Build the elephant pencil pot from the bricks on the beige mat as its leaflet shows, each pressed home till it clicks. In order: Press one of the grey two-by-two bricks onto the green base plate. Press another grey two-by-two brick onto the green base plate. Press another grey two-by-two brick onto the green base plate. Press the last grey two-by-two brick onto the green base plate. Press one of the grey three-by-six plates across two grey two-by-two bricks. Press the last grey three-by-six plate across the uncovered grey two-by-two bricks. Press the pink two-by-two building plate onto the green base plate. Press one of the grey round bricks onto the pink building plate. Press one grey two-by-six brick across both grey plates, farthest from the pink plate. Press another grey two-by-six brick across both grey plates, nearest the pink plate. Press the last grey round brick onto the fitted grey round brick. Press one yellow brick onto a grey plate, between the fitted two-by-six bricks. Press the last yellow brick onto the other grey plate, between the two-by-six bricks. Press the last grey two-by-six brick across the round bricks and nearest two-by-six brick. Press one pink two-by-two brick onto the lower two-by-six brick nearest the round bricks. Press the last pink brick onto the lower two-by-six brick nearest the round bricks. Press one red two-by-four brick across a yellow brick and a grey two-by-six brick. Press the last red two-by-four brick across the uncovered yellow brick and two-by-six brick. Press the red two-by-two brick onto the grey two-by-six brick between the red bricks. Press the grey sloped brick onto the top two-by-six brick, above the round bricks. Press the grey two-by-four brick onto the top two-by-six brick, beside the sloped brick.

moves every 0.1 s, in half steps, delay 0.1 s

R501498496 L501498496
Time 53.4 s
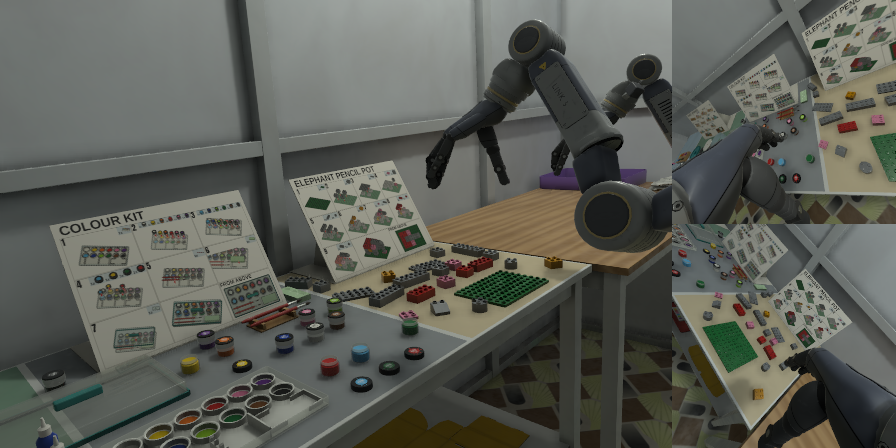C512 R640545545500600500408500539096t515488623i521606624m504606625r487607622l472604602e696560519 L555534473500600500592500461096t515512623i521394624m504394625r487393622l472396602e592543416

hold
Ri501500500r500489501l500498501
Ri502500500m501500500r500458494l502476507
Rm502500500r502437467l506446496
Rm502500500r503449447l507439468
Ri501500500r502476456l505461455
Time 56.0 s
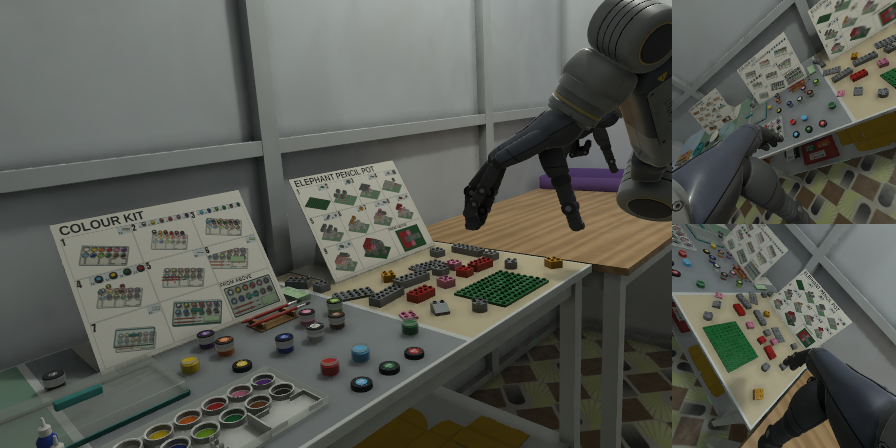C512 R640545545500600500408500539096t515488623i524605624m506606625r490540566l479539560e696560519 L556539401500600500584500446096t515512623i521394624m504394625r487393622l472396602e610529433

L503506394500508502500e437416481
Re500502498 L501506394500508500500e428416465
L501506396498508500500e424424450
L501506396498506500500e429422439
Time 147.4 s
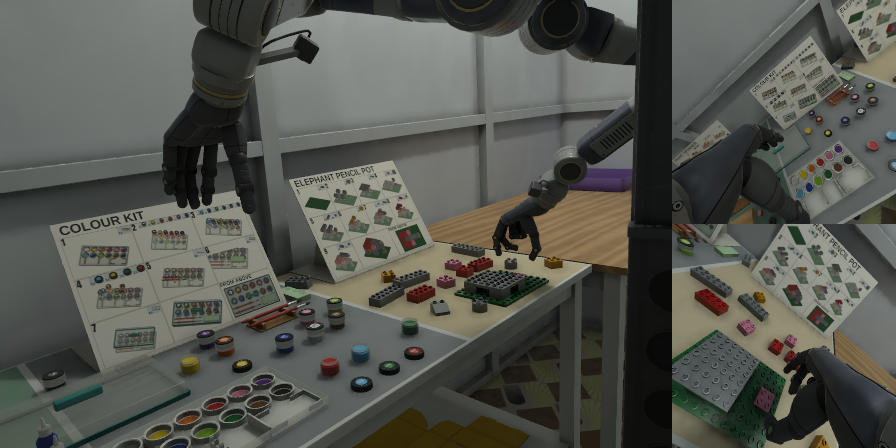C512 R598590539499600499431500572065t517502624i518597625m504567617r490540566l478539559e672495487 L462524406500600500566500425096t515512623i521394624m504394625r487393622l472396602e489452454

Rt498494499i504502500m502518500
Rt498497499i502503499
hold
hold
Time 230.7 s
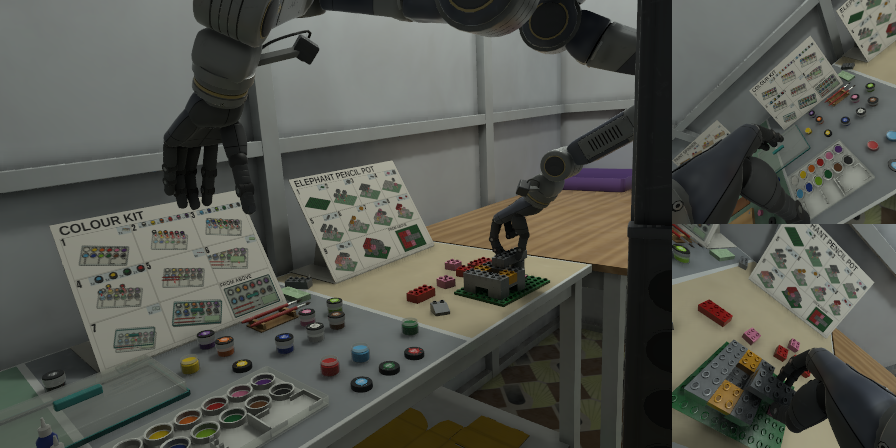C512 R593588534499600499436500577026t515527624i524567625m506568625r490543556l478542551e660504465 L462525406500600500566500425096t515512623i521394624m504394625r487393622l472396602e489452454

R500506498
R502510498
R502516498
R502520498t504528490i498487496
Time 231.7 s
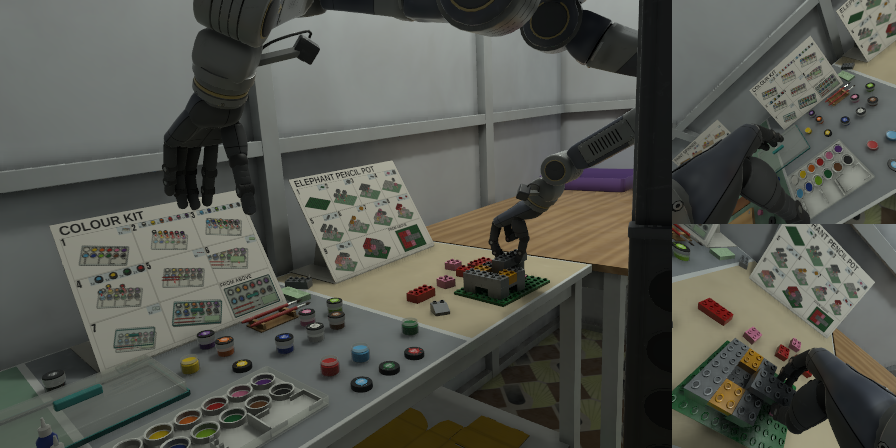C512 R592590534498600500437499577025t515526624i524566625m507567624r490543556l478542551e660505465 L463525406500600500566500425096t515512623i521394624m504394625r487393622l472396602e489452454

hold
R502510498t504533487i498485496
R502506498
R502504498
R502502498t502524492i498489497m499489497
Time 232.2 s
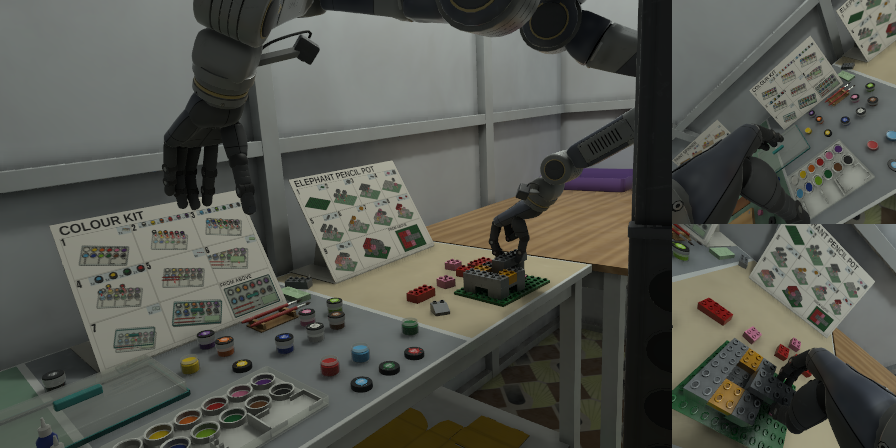C512 R592590534499600500437499577025t515526624i524567625m507567624r490543556l478542551e660505465 L462525406500600500566500425096t515512623i521394624m504394625r487393622l472396602e489453454

Rt500508498i499496499m499496499
R502502498t500499500i500501500m500501500
Rt500498500i500502500m500502500
Rt500497500i500503500m501503500
Rt500496500i500504500m500504500
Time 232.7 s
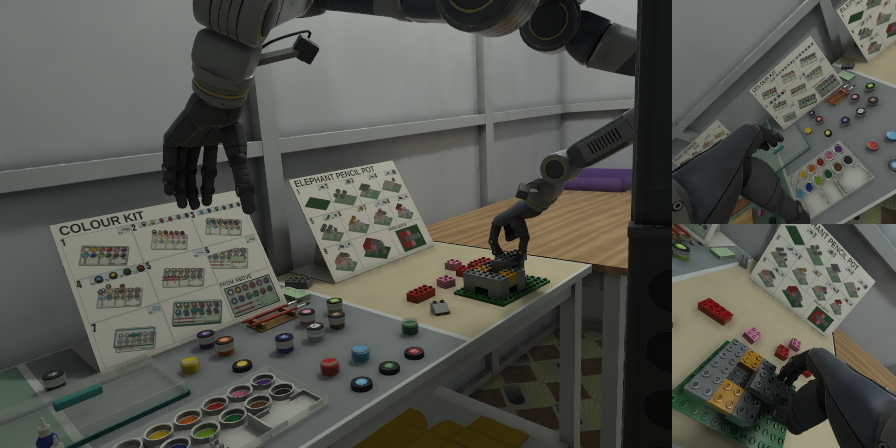C512 R592590534499600500437500577030t515524624i524569625m507569625r490543556l478542551e660504465 L462525406500600500566500425096t515512623i521394624m504394625r487393622l472396602e489452454

Rt500495500i500505500m500505500r500498504l501498503
Rt500497500i500503500m499503500r500499503l500499503
R500496498r500498507l501498505
R500484500r500499504l500499503
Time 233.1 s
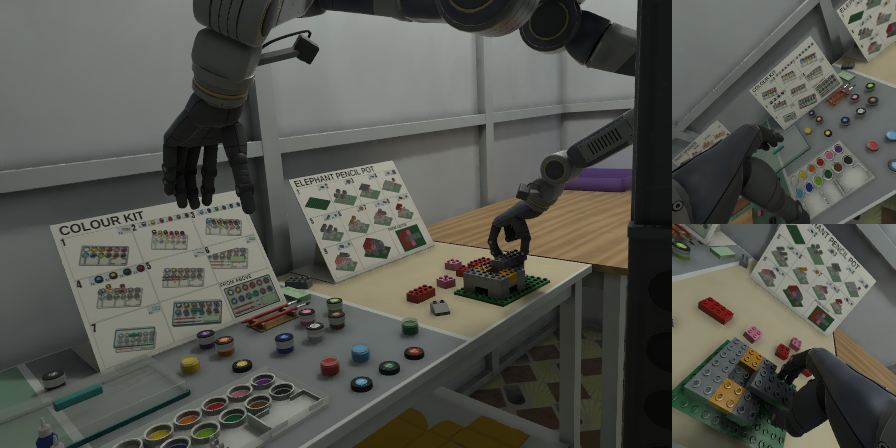C512 R592590534499600499436500577039t515520624i524574625m507574625r490542558l478541553e660504465 L462524406500600500566500425096t515512623i521394624m504394625r487393622l472396602e489452454

R502472498502500500500r500500504
R505472497504500501500r500500502l500500502
R505478495507500504500r500500502
R503488496r500500502
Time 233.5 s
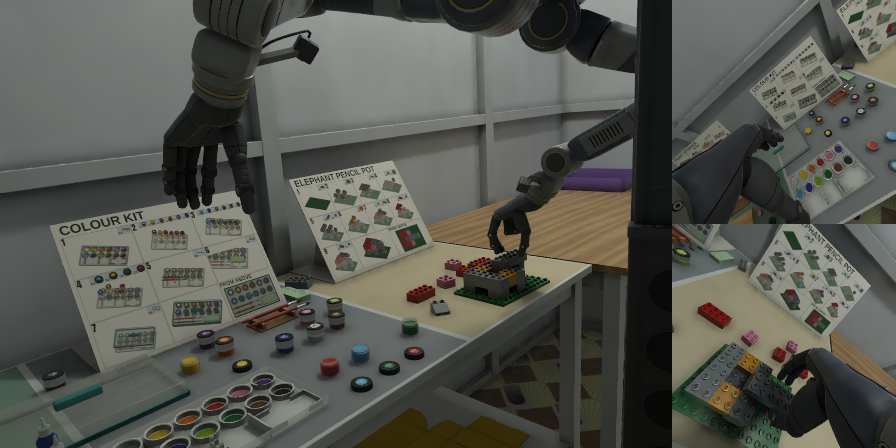C512 R593585534499600501436499577039t515519624i524574625m506574625r490541563l478540556e661502464 L462525406500600500566500425096t515512623i521394624m504394625r487393622l472396602e489452454

Rr500500502l500500502
hold
Rt500504500i500495500m500496500r500499501l501499502
hold
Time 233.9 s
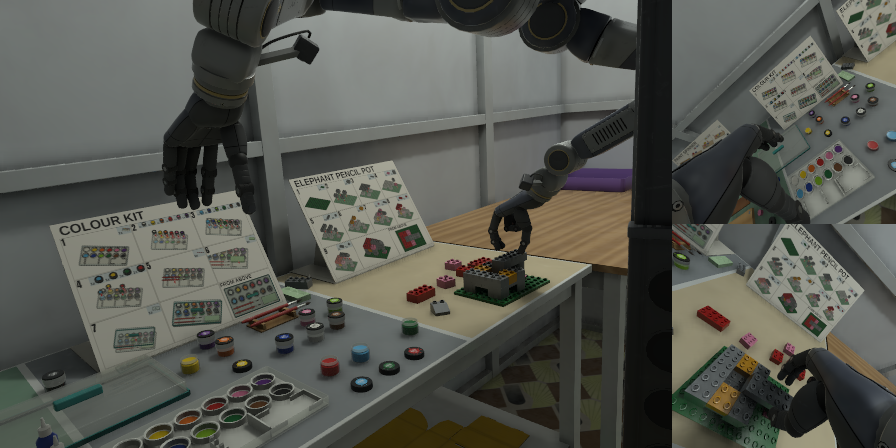C512 R593584533497600503436496577039t515519624i524573625m506574625r490541566l478540559e661500462 L462525406500600500566500425096t515512623i521394624m504394625r487393622l472396602e489452454

Rt500504500i500495500
Rt500503500i500495500m500496500
Rt500503500i500495500
Ri500495500m500496500
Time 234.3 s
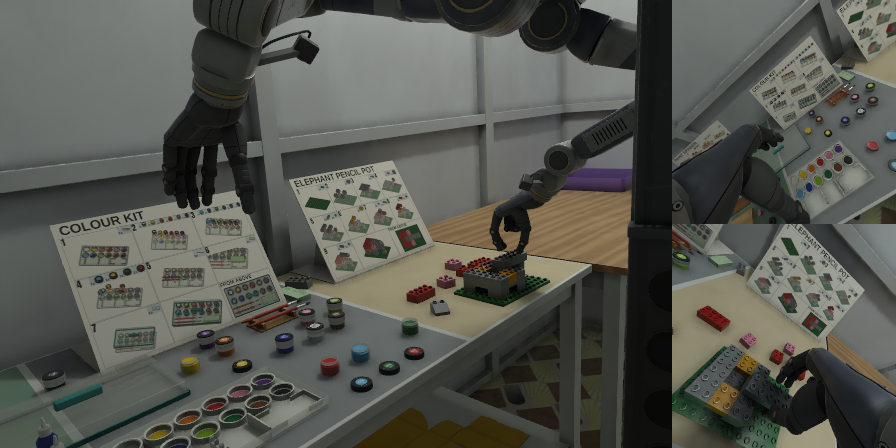C512 R593584533497600503436496577029t515524624i524567625m506569625r490540566l479539560e661500462 L462525406500600500566500425096t515512623i521394624m504394625r487393622l472396602e489452454

Rt500503500i500495500m500496500
Rt500503500i500495500m500496500
Rt500503500i500495500m500496500
Rt500503500i500495500m500496500
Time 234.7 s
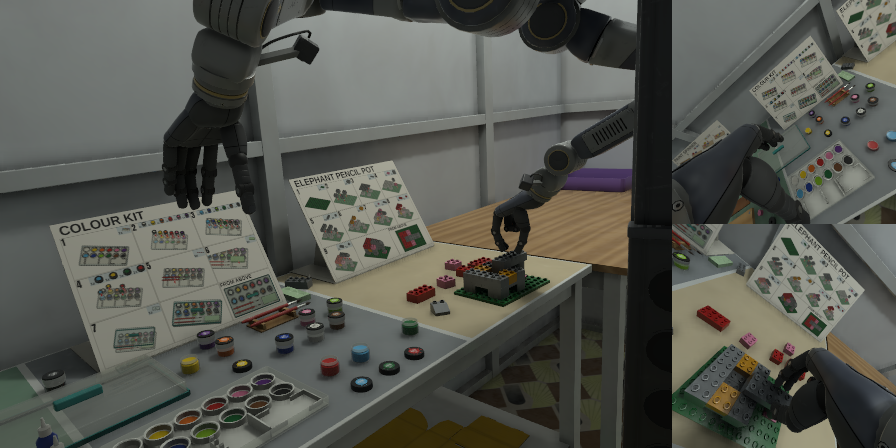C512 R593584534497600503436496577020t515527624i524560625m506564625r490540566l479539560e661500462 L462525406500600500566500425096t515512623i521394624m504394625r487393622l472396602e489452454

Rt500503500i500496500m500496500
Rt500504500m500496500
Rt500504500m500496500
Rt500504500m500496500
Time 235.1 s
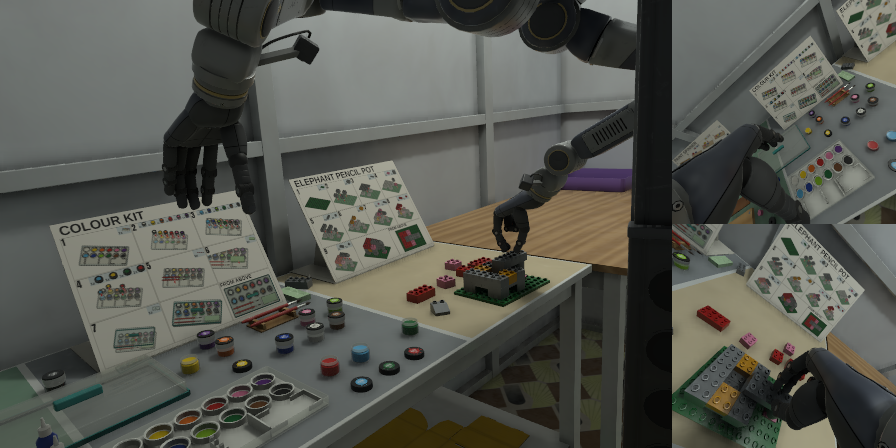C512 R593584534497600503436496577011t515531624i524556625m506559625r490540566l479539560e661500462 L462525406500600500566500425096t515512623i521394624m504394625r487393622l472396602e489452454

Rt500504500
Rt500504500
Rt500502500m500501500
Rt500504499i499498499m500498499r500500499l500500499
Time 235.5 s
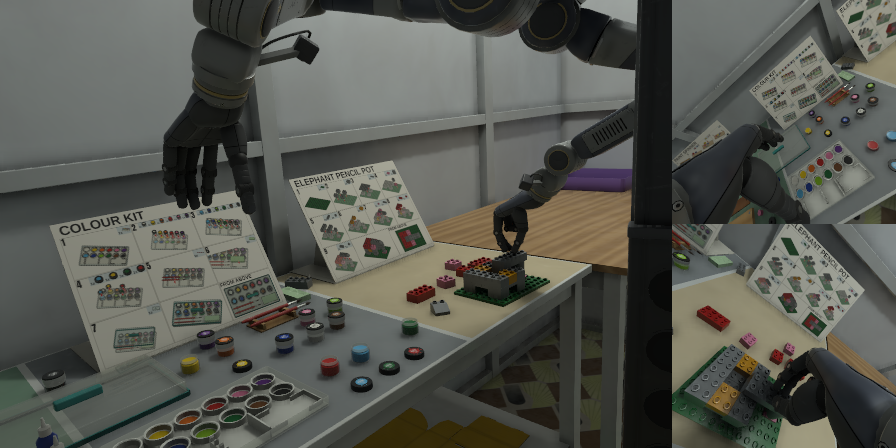C512 R593584534497600503436496577005t515536624i524556625m506556625r490540566l479539560e661500462 L462525406500600500566500425096t515512623i521394624m504394625r487393622l472396602e489452454

R502506498t499502500i499500500m500500501r500500499
R502516498t500503499i500498499m500499499
R502522498t501507498i500496499m500497499r500500498l500501498
R502526498t500500501i501502501m500501501r500500501l500500501
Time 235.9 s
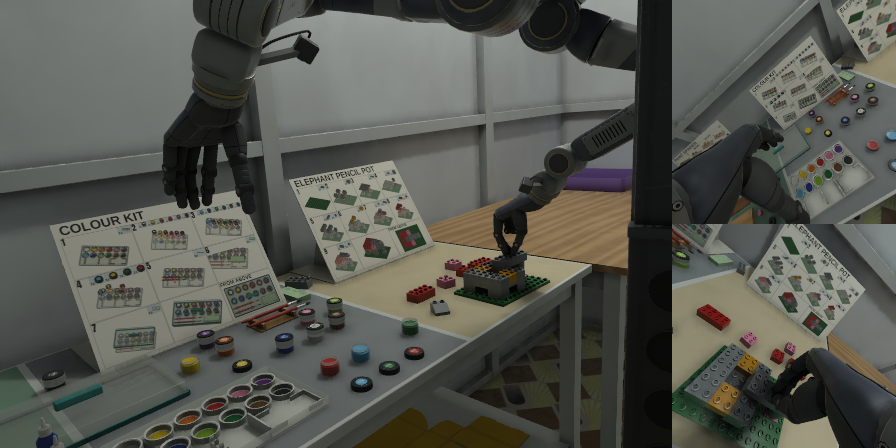C512 R592585534497600504437495577002t515537624i523553624m506555624r490540565l479539559e660501462 L462524406500600500566500425096t515512623i521394624m504394625r487393622l472396602e489452454

R505532497t500503500i500502501m500500501r500500501l500500501
R507538495t499508498i500502501m500500501r500500499l500500499
R509540496t500508497m500499500r500500497l501500497
R509540496t500507498i501503501m500501501
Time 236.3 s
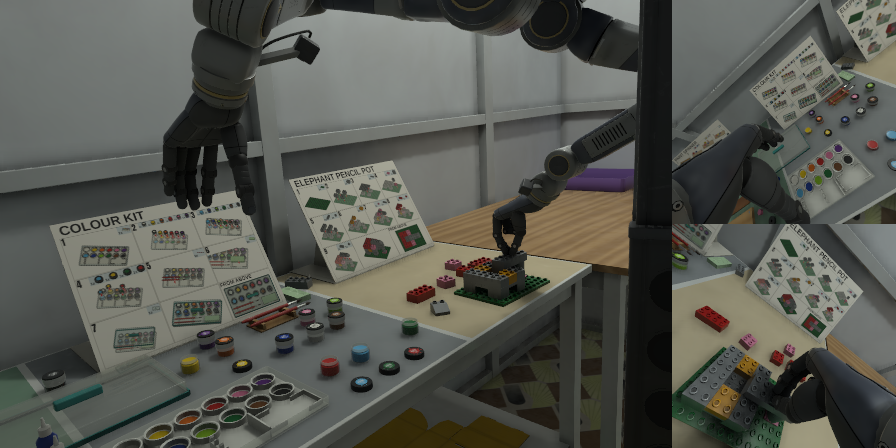C512 R592585534495600505437493577000t516536625i522550623m506552623r490540564l479539558e660502463 L463525405500600500566500425096t515512623i521394624m504394625r487393622l472396602e489452454

Rt500505498i501504501m500502501r500500497l501501498
Rr500500497l500501498
Rt500507498i501503502m500501501
Rt500511497i500501501m500500501r500501498l500500498
Rt501516494i500499500m500497499r500501498l500501498
R509534496t501517494i500499500r500501497l500501498
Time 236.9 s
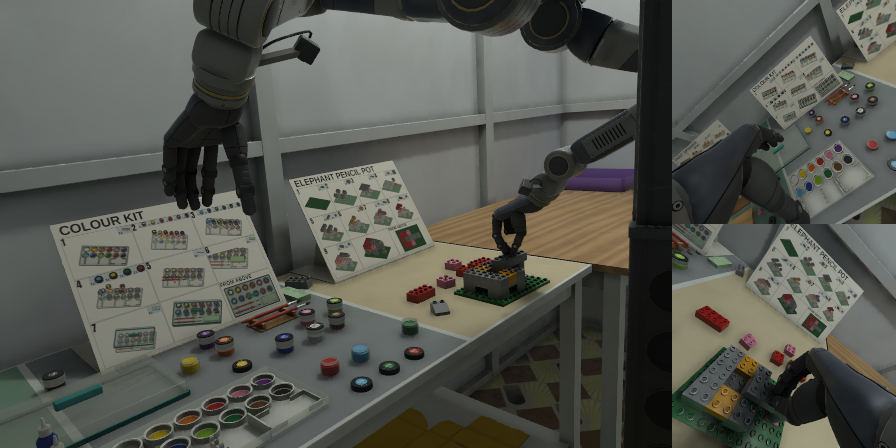C512 R592586534496600505437493577001t515535624i522550623m506551623r490541560l479540554e660502463 L463525405500600500566500425096t515512623i521394624m504394625r487393622l472396602e489452454

R509522496l500501498
R509512496t501515496i500499501m500500501r500500499l500500499
R507504497t500508498i501502502m500504502r500500502l501499502
R504494499t499495501i501508502m500509503r500499506l500499503
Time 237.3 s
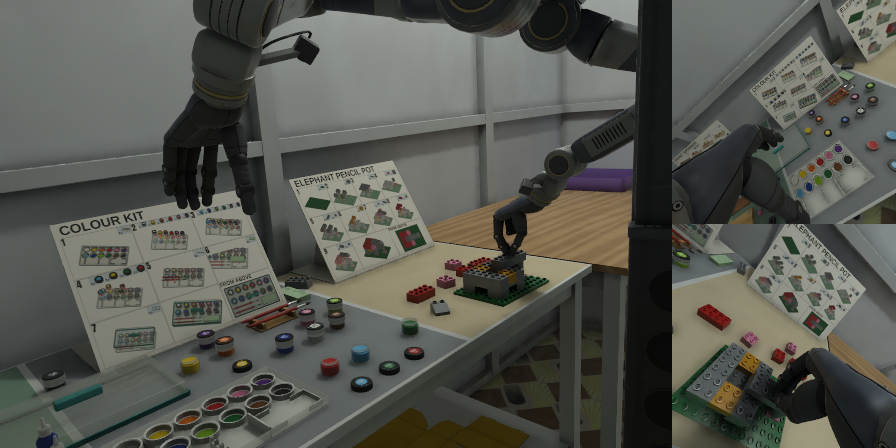C512 R592586533497600503436496577000t516541623i523551623m506551623r490541558l478541552e660502463 L462525406500600500566500425096t515512623i521394624m504394625r487393622l472396602e489453454

R504488501t499491502i501509502m500510502l500498506
R498478502t499488501i501511501m500511501
R487462502500502500500t500483501i500516501m500515501r500500502l501499504
R464464505498506500500t500483500i500516500m500516500r500500502
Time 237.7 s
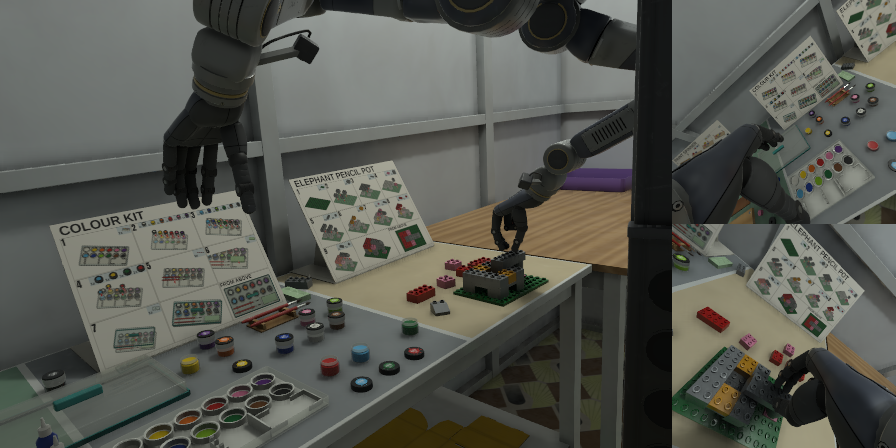C512 R592582534497600503437496577015t515532624i524562625m506562625r490540564l478539558e661500462 L462524406500600500566500425096t515512623i521394624m504394625r487393622l472396602e489452454

R433482509498508498500
R413498515498512498500t500494500r500500502
R409504518498514500500
R409514518496512499500e415582517
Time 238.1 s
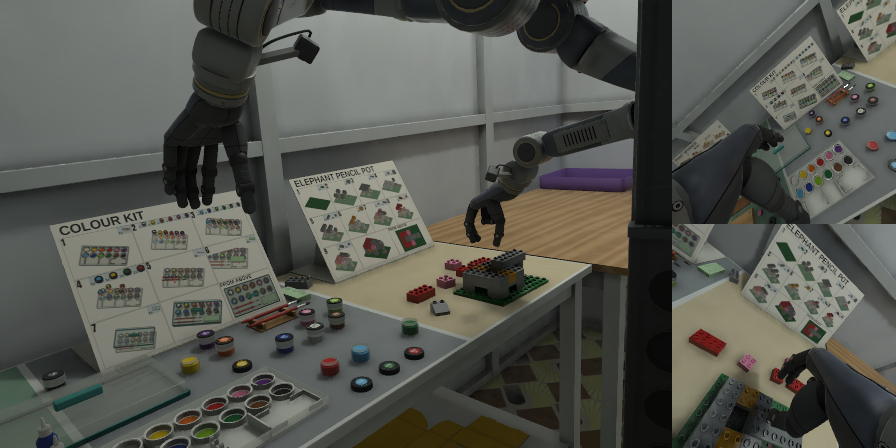C512 R577579536499600502443497582044t515518624i524576625m506576625r490540566l479539560e647513457 L462524406500600500566500425096t515512623i521394624m504394625r487393622l472396602e489452454

R413524517496512499500e424572532
R428538514498510500500e440554533
R451550508500508500500
R474554505
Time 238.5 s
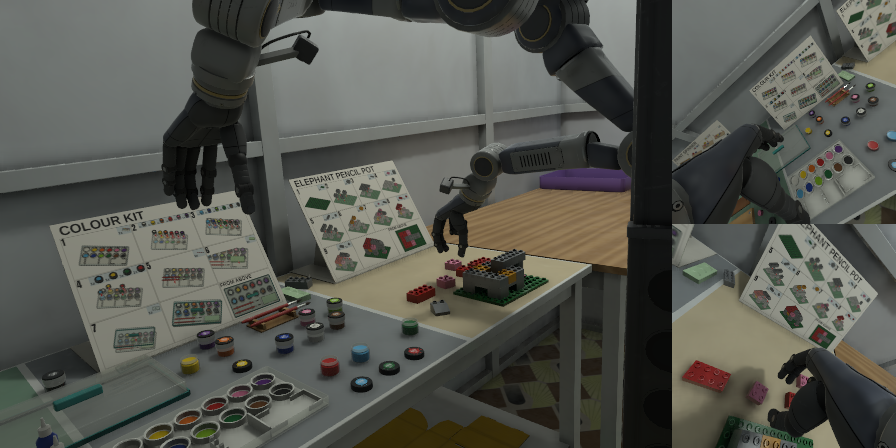C512 R558587540500600500450500587044t515517624i524576625m506577625r490540566l479539560e629530463 L462524406500600500566500425096t515512623i521394624m504394625r487393622l472396602e489452454

R492548500
R500532498
R502514498
R502504500
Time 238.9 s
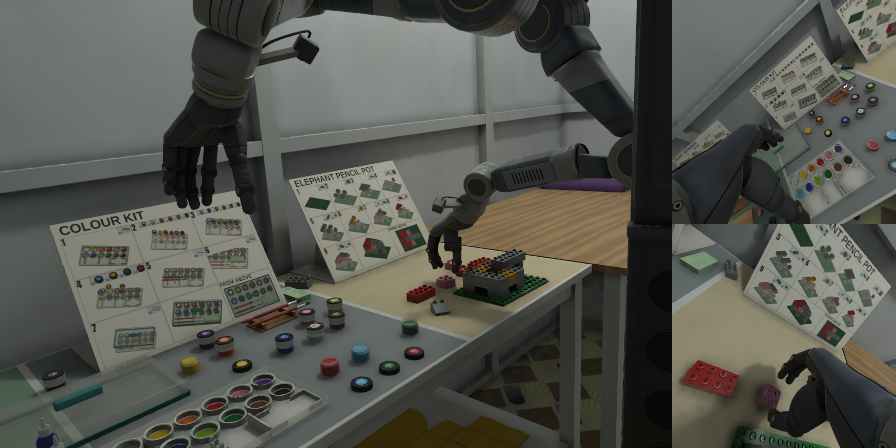C512 R557594540500600500451500587044t515517624i524576625m506577625r490540566l479539560e627531464 L462524406500600500566500425096t515512623i521394624m504394625r487393622l472396602e489452454

hold
hold
hold
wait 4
R502480498
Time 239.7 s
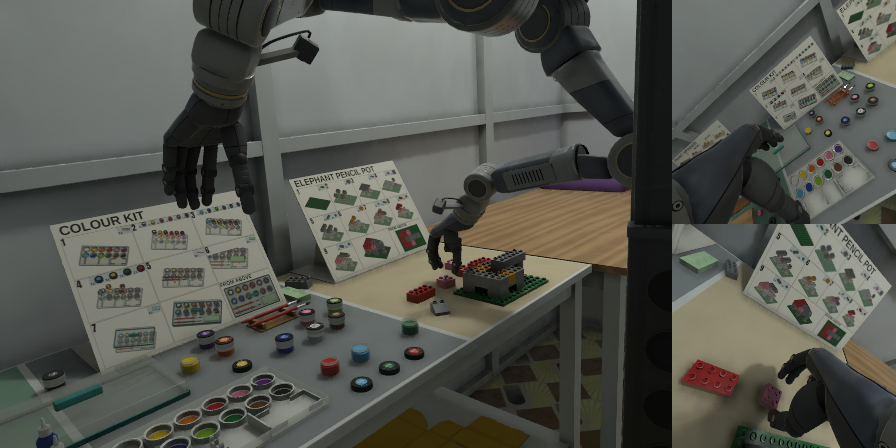C512 R557594540500600500451500587044t515517624i524576625m506577625r490540566l479539560e627531464 L462525406500600500566500425096t515512623i521394624m504394625r487393622l472396602e489452454

R502466498
R502480500
R502504500
R500520500
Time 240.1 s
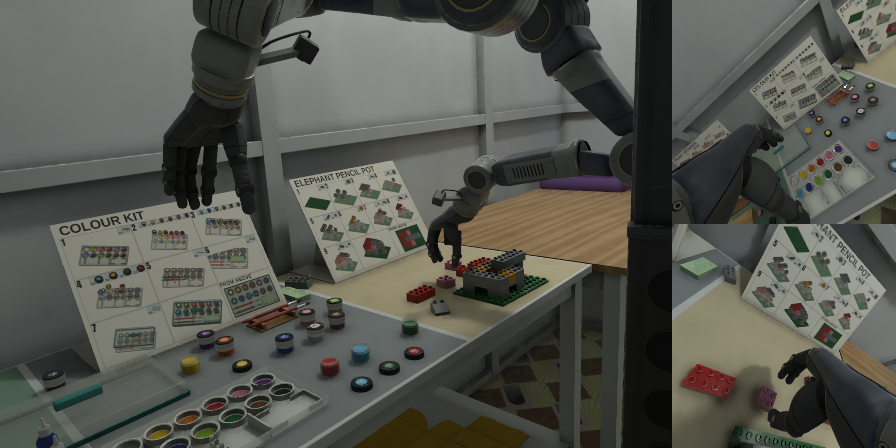C512 R557590540500600500451499587044t515517624i524576625m506577625r490540566l479539560e628531464 L462525406500600500566500425096t515512623i521394624m504394625r487393622l472396602e489452454

R500524500
R502516500
hold
hold
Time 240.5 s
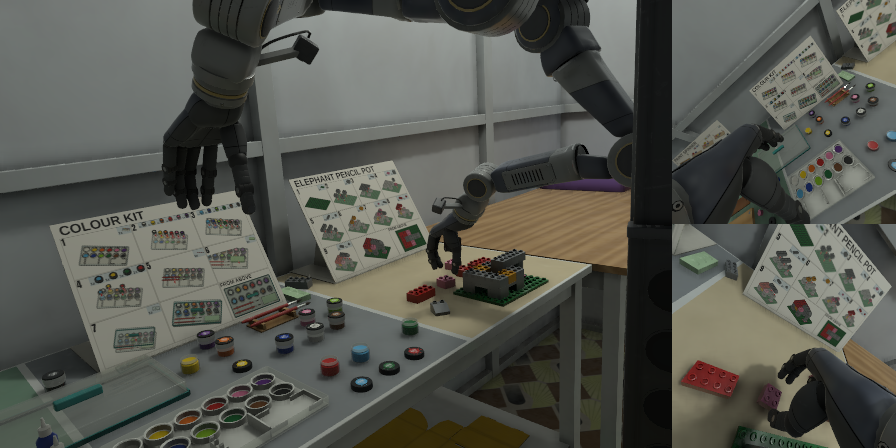C512 R557594540500600500451500587044t515517624i524576625m506577625r490540566l479539560e627531465 L462525406500600500566500425096t515512623i521394624m504394625r487393622l472396602e489452454

R502500498
hold
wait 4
R502516500
R502534500
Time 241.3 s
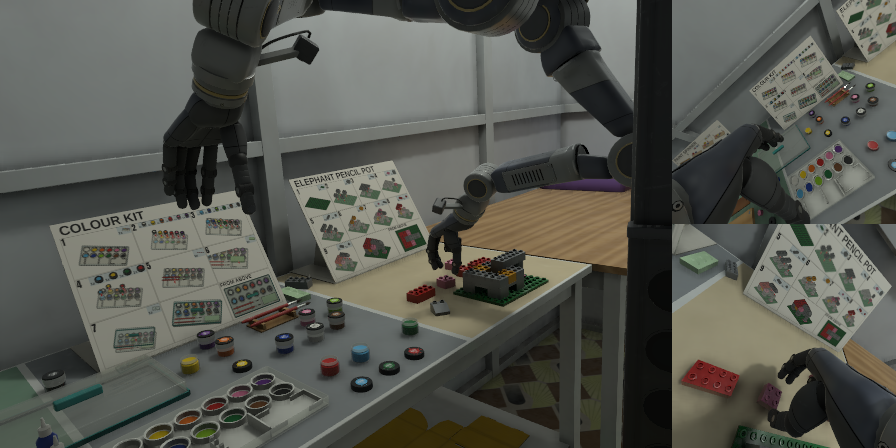C512 R557595540500600500451499587044t515517624i524576625m506577625r490540566l479539560e627531464 L462525406500600500566500425096t515512623i521394624m504394625r487393622l472396602e489452454

R502534502500500500500
R502526502t500505500i500495500m500496500
R502516500t500513500i500488500m500488500
Ri500488500
